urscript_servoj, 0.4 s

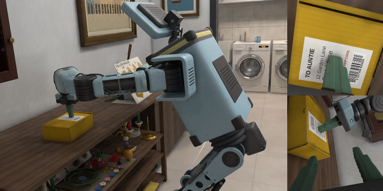R joints 117 33 -110 121 -21 -38 25, 519 44 959, 61 78 -14, 20 3 98, 60. L joints 115 33 -85 72 91 -86 -46, 623 215 887, 1 -13 -99, -100 -10 0, 0. Torso joints 378. Base. Camera -361 1370 1344, 43 -87 -25, -90 -43 -5
servoj([2.0340, 0.5742, -1.9165, 2.1046, -0.3692, -0.6689, 0.4330]) # right
rq_move(116) # right
servoj([2.0012, 0.5805, -1.4832, 1.2531, 1.5947, -1.5047, -0.8080]) # left
rq_move(255) # left
set_torso([0.378])
set_base([0.000, 0.000, 0.0000])

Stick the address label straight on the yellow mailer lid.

servoj([2.0350, 0.5738, -1.9160, 2.1049, -0.3685, -0.6689, 0.4327]) # right
servoj([2.0072, 0.5860, -1.4790, 1.2640, 1.5967, -1.5171, -0.8016]) # left
set_base([0.000, 0.000, -0.0001])
